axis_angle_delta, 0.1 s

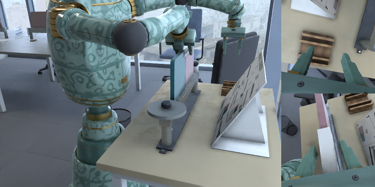R 402 63 291, -1 68 -73, 100 0 -1, 46. L 571 361 222, 0 -24 -97, -100 1 0, 56. Base. Camera 644 -1009 559, -35 85 -38, 93 37 -4

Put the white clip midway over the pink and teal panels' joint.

right position: 0.0 -0.5 0.6
left position: 0.0 0.0 0.0
base: 0.0 0.0 0.0
